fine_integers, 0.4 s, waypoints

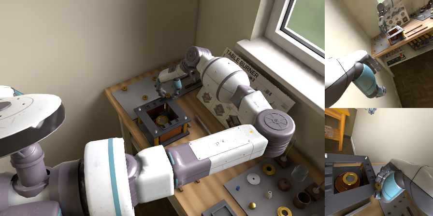R 610 -458 138, 1 0 -100, 41 91 1, 28, tips 21 34 153, 34 82 154, 9 82 154. L 500 177 256, 1 0 -100, -50 86 -1, 58, tips 21 -19 153, 30 -97 154, 6 -97 155. Base. Camera -311 -256 1100, 65 -12 -75, -19 -98 0
60989,-45800,13808,6529,30600,43,2759,2122,3415,15314,3383,8182,15424,890,8246,15446,50004,17740,25585,-8169,30234,-94,5788,2148,-1904,15329,2980,-9742,15440,600,-9721,15465,0,0,0

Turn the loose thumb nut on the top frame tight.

61144,-45662,13572,-7074,30574,65,2681,2129,3603,15316,3385,8089,15425,889,8052,15444,50037,17767,25516,-8172,30251,-101,5772,2157,-1899,15328,3035,-9768,15481,600,-9691,15408,3,1,0
